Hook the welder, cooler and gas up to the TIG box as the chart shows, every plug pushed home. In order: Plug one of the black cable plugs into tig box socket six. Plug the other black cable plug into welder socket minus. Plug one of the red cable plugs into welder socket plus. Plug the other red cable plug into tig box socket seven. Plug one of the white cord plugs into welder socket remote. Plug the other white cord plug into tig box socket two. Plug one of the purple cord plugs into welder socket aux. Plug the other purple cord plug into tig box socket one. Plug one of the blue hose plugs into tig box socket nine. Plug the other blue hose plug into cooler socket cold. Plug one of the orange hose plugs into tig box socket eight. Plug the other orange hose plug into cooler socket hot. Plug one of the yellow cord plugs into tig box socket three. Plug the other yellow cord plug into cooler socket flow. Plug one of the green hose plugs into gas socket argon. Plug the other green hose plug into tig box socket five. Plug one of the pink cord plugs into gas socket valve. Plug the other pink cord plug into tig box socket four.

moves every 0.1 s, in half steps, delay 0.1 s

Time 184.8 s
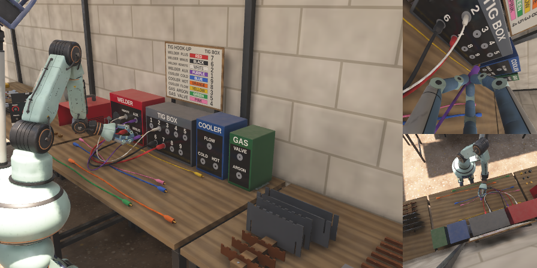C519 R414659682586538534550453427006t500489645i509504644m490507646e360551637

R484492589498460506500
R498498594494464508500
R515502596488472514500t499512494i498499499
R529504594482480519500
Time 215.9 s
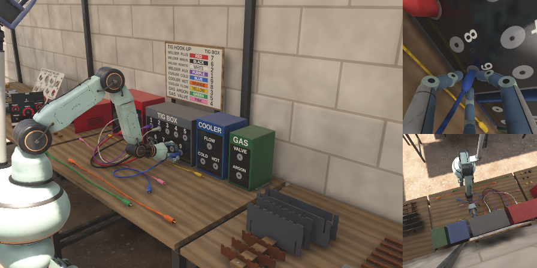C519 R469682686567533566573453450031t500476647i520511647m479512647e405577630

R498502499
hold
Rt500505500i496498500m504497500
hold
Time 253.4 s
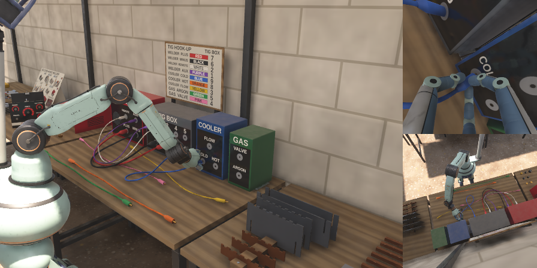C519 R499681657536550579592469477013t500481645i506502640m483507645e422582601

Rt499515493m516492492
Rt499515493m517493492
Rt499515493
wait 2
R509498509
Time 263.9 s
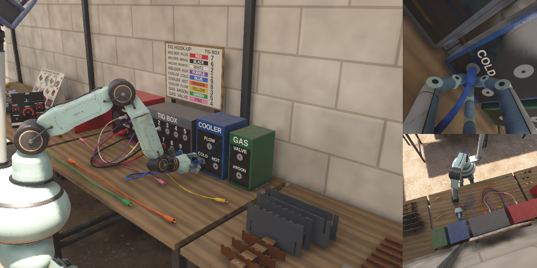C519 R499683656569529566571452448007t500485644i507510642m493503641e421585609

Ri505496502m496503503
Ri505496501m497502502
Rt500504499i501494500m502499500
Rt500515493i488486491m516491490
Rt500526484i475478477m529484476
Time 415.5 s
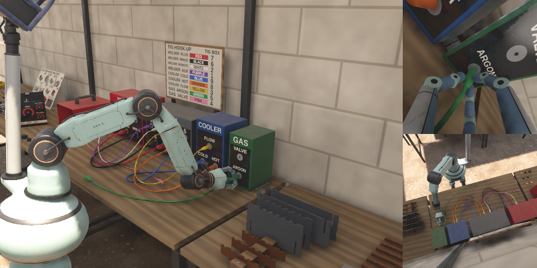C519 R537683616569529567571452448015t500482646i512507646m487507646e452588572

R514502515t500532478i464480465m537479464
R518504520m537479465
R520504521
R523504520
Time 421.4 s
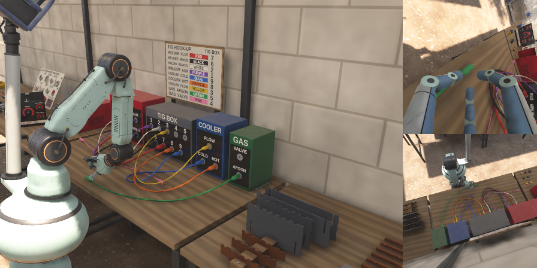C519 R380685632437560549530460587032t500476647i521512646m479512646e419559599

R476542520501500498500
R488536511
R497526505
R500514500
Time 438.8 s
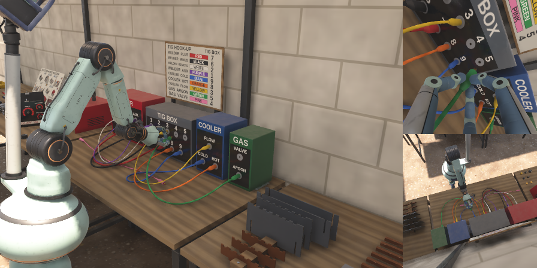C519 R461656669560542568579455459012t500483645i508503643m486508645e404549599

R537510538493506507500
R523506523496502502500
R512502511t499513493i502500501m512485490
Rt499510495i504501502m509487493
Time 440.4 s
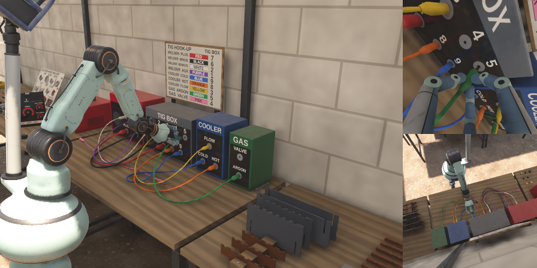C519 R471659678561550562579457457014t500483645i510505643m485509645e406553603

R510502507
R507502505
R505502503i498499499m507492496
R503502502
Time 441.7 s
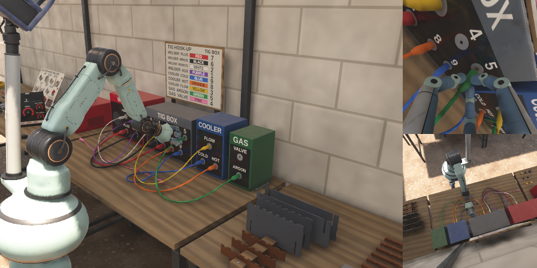C519 R474660679561550562579457457013t500483645i509505642m485509645e408555604

R509488508483502518500t499512494i495496497m512488492
R511488512487500513500t499513493i493495496m514488490
R514494515t499515492i491495495m516487489
R514500512499500502500t499515492
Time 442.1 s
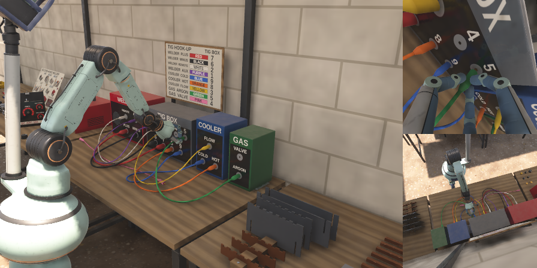C519 R475658680556560557583461460013t500483645i508504642m485508645e406552602

Rt499515493i493495496
Rt499515492
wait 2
R503502502t500508496i497498498m509494495
R500502500t500500501i499500500m501500500
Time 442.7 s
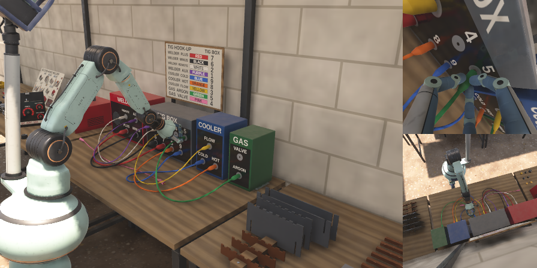C519 R475658681556561556583461460012t500483644i507504641m485508645e407553602

R500502500t500498500i502501500m498501500
R500502500501500498500t500496500i504502500m496501500
R498504499510500490500
R495508497517500482500
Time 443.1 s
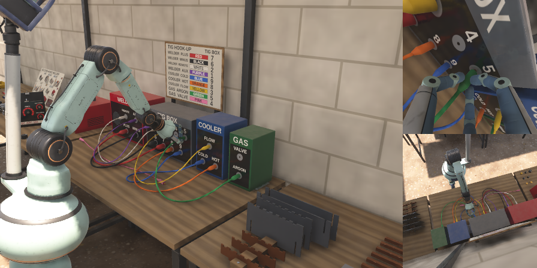C519 R475658681557559557582460459018t500480645i510505641m482509645e407553602

R492510494522502479500t500499500i506503502m498502500
R492508494523502477500t500497501i508505504m498502501
R493510495523500477500i508506504m498503501
R493508495520500477500t500497501i507505503m498502501
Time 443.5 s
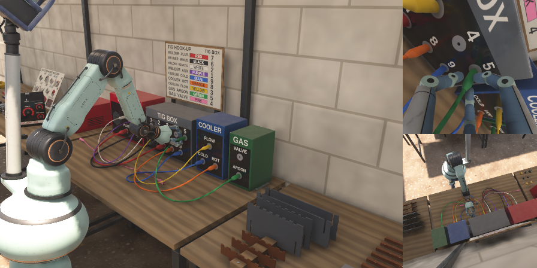C519 R474660680565540564575455452027t500477645i516509644m480511646e409557606

R495506497512500486500t500498501i504503502
hold
R501500498501500498500i502501501
hold
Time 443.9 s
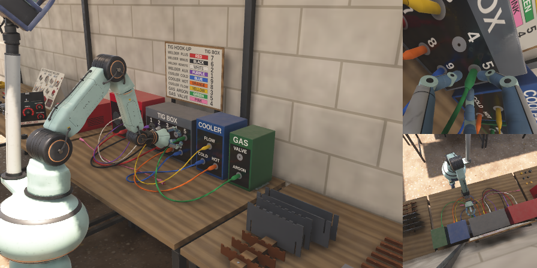C519 R473660680568529567571452448034t500475646i521512646m478512646e411562610

hold
hold
R501502498t500504500i496498500m503498500
hold
R501502498t500505500i496497500m504498500
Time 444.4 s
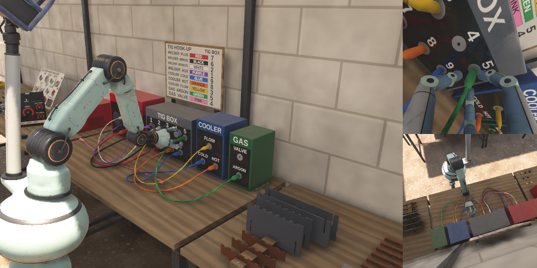C519 R474661679568529567571452448032t500476646i521512647m479512646e411562610

Rt500504500i496497500m504498500
Rt500504500i496497500
Rt500504500i496498500m504498500
Rt500504500i495498500m504498500
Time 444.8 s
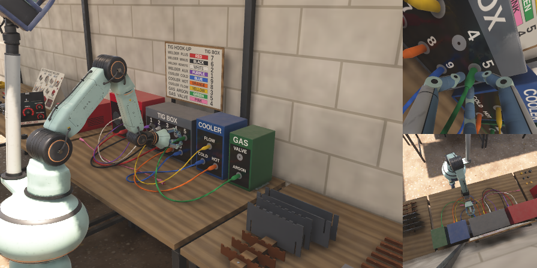C519 R474661679568529567571452448021t500482646i516509647m483510646e412562610

Rt500504500i495498500m504498500
R500498500t500501500i499500500m500499500
R503498502t500513493i483490489m516491490
R507498507t500525484i469482475m531482476
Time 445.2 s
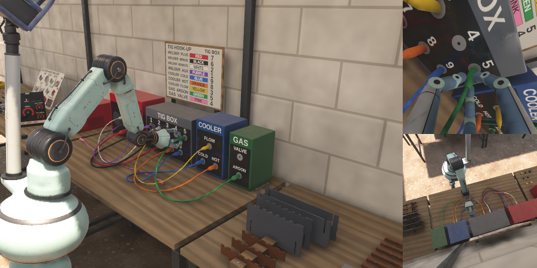C519 R474661679568529567571452448017t500483647i514508647m485508647e412562610

R509500511t500533476i462478462m539478462
R514502515i464478465
R519504518m538478464
R521504519i464478465
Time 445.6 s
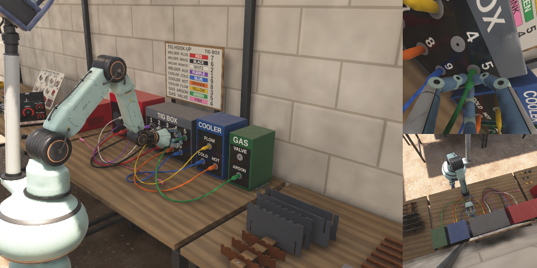C519 R475660680568529567571452448012t500486645i511507645m486508645e412563610

R523504520m538478465
R521506519
R516508516
R518508517
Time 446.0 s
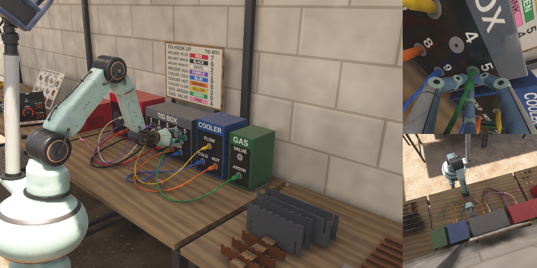C519 R475660681568528567571452448012t500486645i511507644m487508645e412563610

hold
R519506518
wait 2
R510504510
R502502501t500524485i471482476m531482476
R500502500t500509496i489493494m512493494
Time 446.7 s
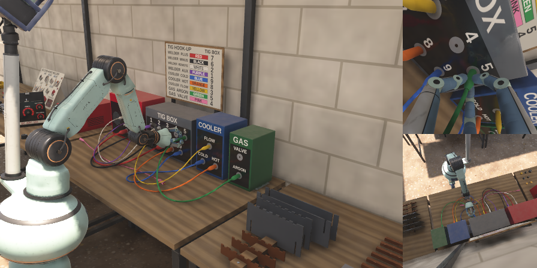C519 R475660681568529567571452448012t500486645i511507645m487508645e412563610

Rt500499500i501500500m499500500
R502500501t500497500i502501500m497501500
Rt500496500i503502500m496502500
Rt500492500i508505500m493504500
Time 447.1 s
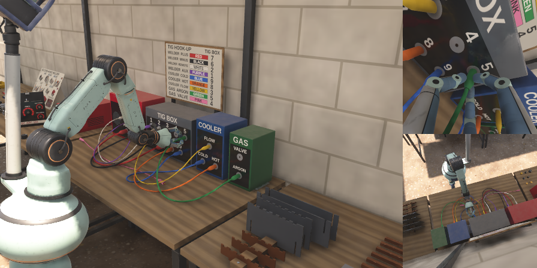C519 R475660681568529567571452448017t500483646i513508645m485509646e412562610

Rt500492501i510506501m493504501
Ri507504501m496502501
hold
R498500499i501500501
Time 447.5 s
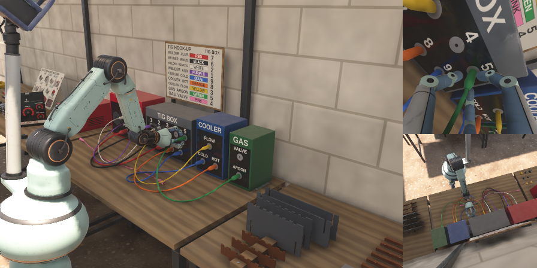C519 R475660681568529567571452448034t500475646i521513646m478513646e412562610

R495498497
R481490482
R462480464499502502500
R438472448497510505500
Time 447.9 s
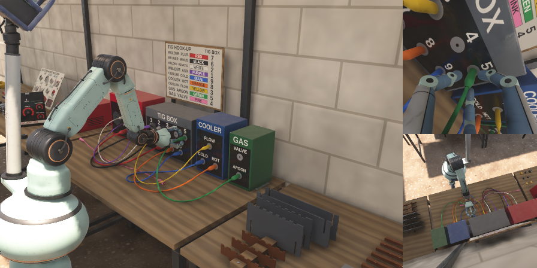C519 R473660679568529567571452448035t500475646i522513647m478512646e411561609

R422468444492518509500
R425478461487530515500
R435492482484540520500t500504500i496497500m504498500
R443504495483540525500t500508497i489493495m511494496
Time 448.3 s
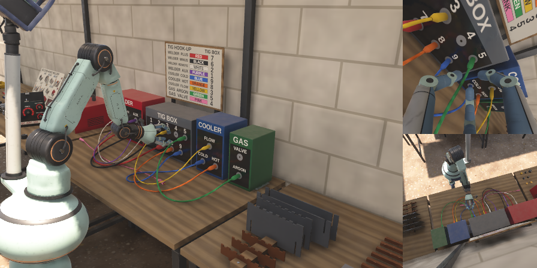C519 R458654668574537556567454441035t500475646i522513647m478512646e398550604

R445506499484542528500t500504500i497498500m503498500
R447506500486542527500t500511496i486492493m514492493
R444506501490542529500t500499502i503502502m497502502
R444506501491542530500
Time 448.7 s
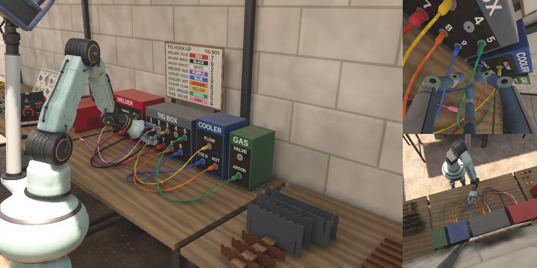C519 R446655667578557527555459427019t500482645i515508645m485508645e388546604

R447506500493542532500
R448508498497544532500
R445508499500544532500t500499500
R445506499501544530500
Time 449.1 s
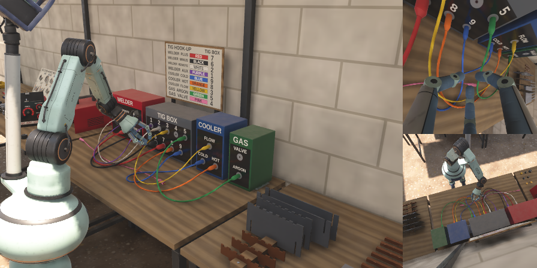C519 R434657666567575501539467414025t500480647i518510646m482510646e384547606

R446506497503542531500
R448512498506542531500
R451522498509542530500
R460554502509538526500
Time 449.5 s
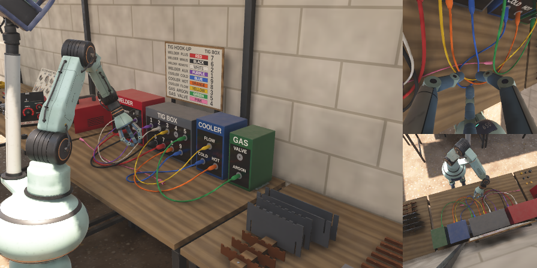C519 R421659666546588486516476404025t500479647i518510646m482510646e384548608

R472582505509530518500
R487580505507518512500
R498556503504508505500
R502528501
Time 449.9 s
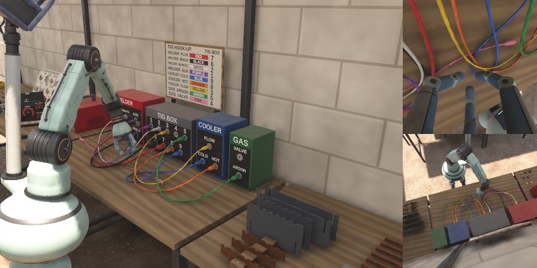C519 R414674667529594483497483401026t500479647i518510646m482510646e386554615

hold
hold
hold
hold
R504510515495498504500t500503499i496498499m504498499
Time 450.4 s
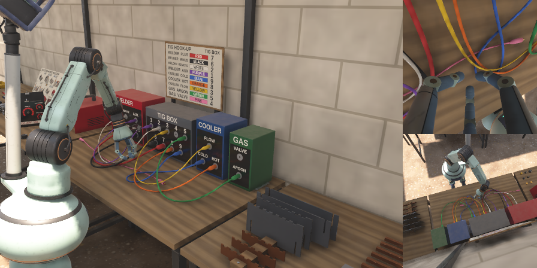C519 R415677667528595484496484401026t500479647i518510646m482510646e387556617

R507520532489498505500t500512494i485491492m515491492
R511532537492500504500t500505498i494496497m507496497
R509540533t500513494i484491491m516491491
R505544518500500500500t500498502i501501502m499501502
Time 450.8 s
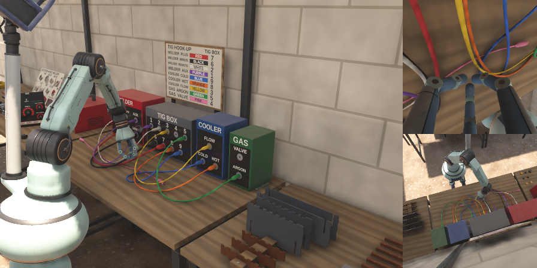C519 R416681672525594479497479402006t500487643i509505642m492505642e389562623

R501544506t500494504i508505505m491505505
R500538500
R500530500
R501526498
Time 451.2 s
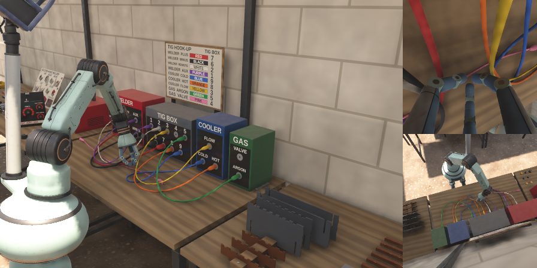C519 R416691675525594479497479402015t500484646i513507645m487508645e390569628

R500520500t500499500
R500512500
R499510497
Rt500495502
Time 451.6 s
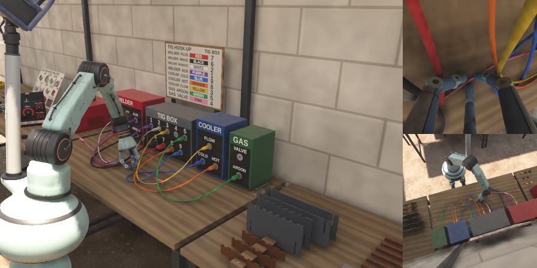C519 R417694675525595480497480402018t500485645i516509646m484509646e390571629

hold
Rt500494503
Rt500493503
hold
Rt500492503
R499510494t500492504
R489508488498498499500t500491504
R479508478497496498500
R466508465495492497500t500491504
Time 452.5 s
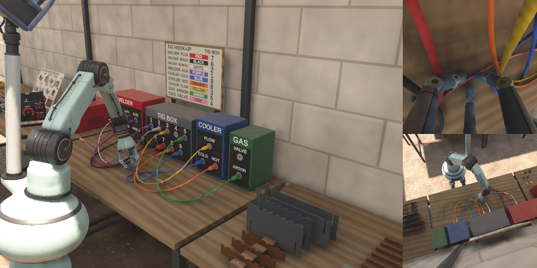C519 R416694674526594480498480402020t500483646i516509646m484509646e390570629

R456508455494490498500
R451510452494488498500
R451510455495486497500
R449510453495486497500
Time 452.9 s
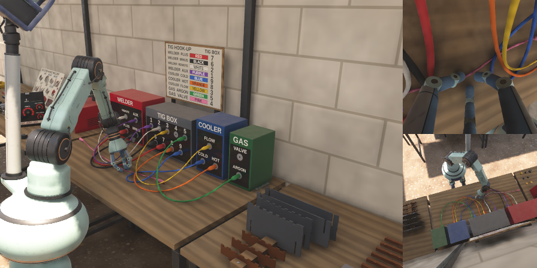C519 R407693666530593481505479402021t500481647i516509646m484509647e385565626

R449510453493488495500t500494503
R449510453493486495500
R448510455493486495500t500495503
R447510457493486495500
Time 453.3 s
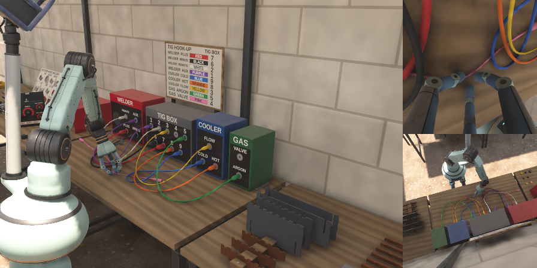C519 R396693657536592483514477404021t500481647i516509646m484509647e378561624

R446510458495484497500
R447510461495484497500t500494502
R445510463496484495500
R444510464496484495500
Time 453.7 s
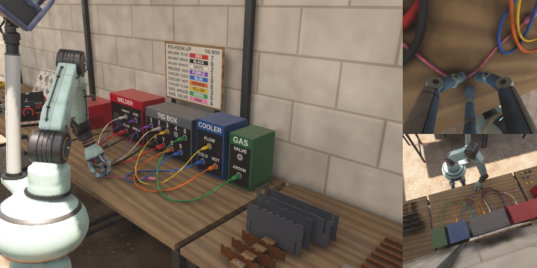C519 R385694649541590486523475406020t500482647i516509646m484509647e370559623

R445508467495484497500
R456508475495488497500t500492503
R471508482497492498500
R484508492
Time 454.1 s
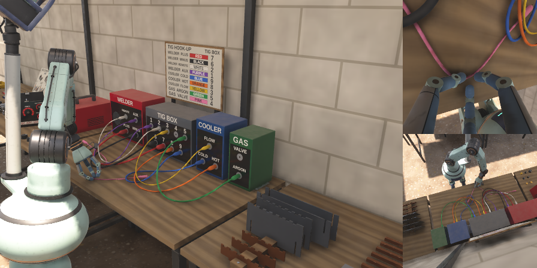C519 R375694644546588489531473409020t500483646i516509646m484509647e362558622

R493508495t500491503
hold
Rt500490503
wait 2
R488508504t500490503
